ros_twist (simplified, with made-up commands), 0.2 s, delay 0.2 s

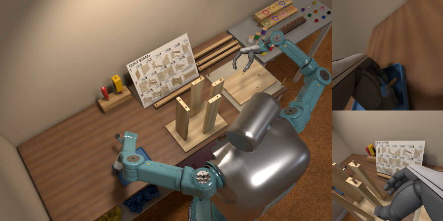R 426 -291 1191, -37 72 -58, 93 26 -27, 38, tips 15 20 124, 21 74 125, 4 73 125. L 459 445 820, 0 1 -100, 46 -89 -1, 6, tips 18 -32 106, 18 -62 107, 6 -44 74. Base. Camera -164 540 2397, 43 -27 -86, -57 -82 -2

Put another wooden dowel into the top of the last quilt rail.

right_twist: {linear: {x: 0.000, y: 0.000, z: 0.000}, angular: {x: 0.00, y: 0.00, z: 0.00}}
right_gripper: {position: 0.038}
right_thumb: {thumb_x: 0.000, thumb_y: 0.000, thumb_z: 0.000}
right_index: {index_x: 0.000, index_y: 0.000, index_z: 0.000}
right_middle: {middle_x: 0.000, middle_y: 0.000, middle_z: 0.000}
left_twist: {linear: {x: 0.000, y: 0.000, z: 0.000}, angular: {x: 0.00, y: 0.00, z: 0.00}}
left_gripper: {position: 0.000}
left_thumb: {thumb_x: -0.003, thumb_y: -0.029, thumb_z: -0.001}
left_index: {index_x: -0.001, index_y: 0.028, index_z: 0.000}
left_middle: {middle_x: 0.000, middle_y: 0.000, middle_z: 0.000}
cmd_vel: {linear: {x: 0.000, y: 0.000}, angular: {z: 0.00}}
